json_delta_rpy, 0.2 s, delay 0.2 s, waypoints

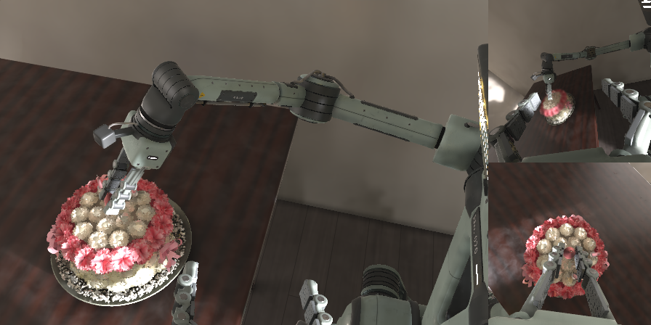R 721 43 168, 44 33 -84, 62 -78 1, 21. L 426 249 380, 29 -92 -28, -94 -22 -25, 116. Camera 362 520 871, 17 -65 -74, -97 -25 0

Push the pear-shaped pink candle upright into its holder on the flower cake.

{"right": {"position": {"x": 0.1, "y": -0.5, "z": -8.9}, "rotation": {"roll": 0.1, "pitch": 0.2, "yaw": 0.0}, "grip": 0.11}, "left": {"position": {"x": 0.0, "y": -0.1, "z": 0.0}}}
